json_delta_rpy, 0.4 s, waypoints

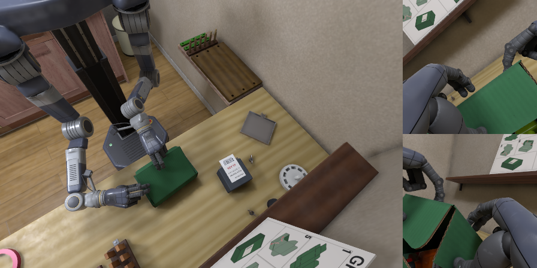R 552 -116 114, 17 83 -53, 60 34 72, 50, tips 16 16 124, 24 81 126, 6 82 125, -10 41 66, -21 39 59. L 513 -14 153, 50 -5 -87, -86 8 -50, 56, tips 15 -11 124, 24 -82 125, 7 -82 126, -10 -40 66, -22 -39 59. Base. Camera 777 -69 953, -29 32 -90, 62 78 7

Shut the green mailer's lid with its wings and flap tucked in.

{"right": {"position": {"x": 1.1, "y": 1.4, "z": -4.3}, "rotation": {"roll": 0.0, "pitch": 0.1, "yaw": 0.0}, "grip": 0.63, "thumb": {"thumb_x": -3.5, "thumb_y": -9.3, "thumb_z": -0.1}, "index": {"index_x": -0.2, "index_y": -0.4, "index_z": -0.7}, "middle": {"middle_x": 0.0, "middle_y": -0.2, "middle_z": 0.0}, "ring": {"ring_x": 0.0, "ring_y": 0.0, "ring_z": -0.2}, "little": {"little_x": 0.3, "little_y": 0.0, "little_z": 0.1}}, "left": {"position": {"x": 3.0, "y": 0.7, "z": -30.0}, "rotation": {"roll": -0.7, "pitch": -7.7, "yaw": 0.0}, "grip": 0.57, "thumb": {"thumb_x": 0.4, "thumb_y": -0.4, "thumb_z": 0.0}, "index": {"index_x": 0.7, "index_y": -0.1, "index_z": 0.0}, "middle": {"middle_x": 0.0, "middle_y": -0.1, "middle_z": -0.1}, "ring": {"ring_x": -0.1, "ring_y": 0.0, "ring_z": -0.5}, "little": {"little_x": 0.2, "little_y": -0.1, "little_z": 0.0}}, "base": {"forward": 0.1, "left": 0.1, "turn_left": 0.0}}
